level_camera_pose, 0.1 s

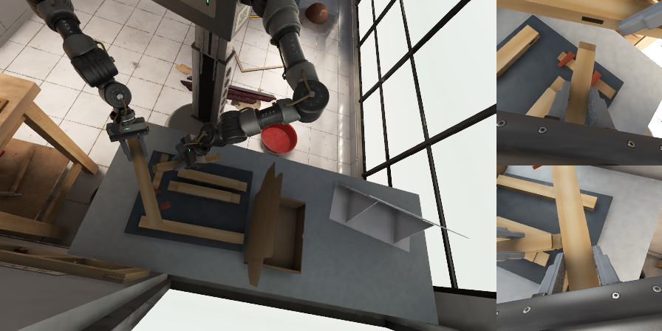R -220 764 336, 22 80 -55, -92 0 -38, 40. L -92 798 332, -59 78 -19, -31 0 95, 27. Base. Camera 1803, 20 90 39, 98 -21 0
R445691334522580445408500462040 L477700333441578481469500595027 B500500500

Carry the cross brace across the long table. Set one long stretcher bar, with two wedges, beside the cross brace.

R445691334523580444408500462000 L477699333441579481469500595000 B516499437
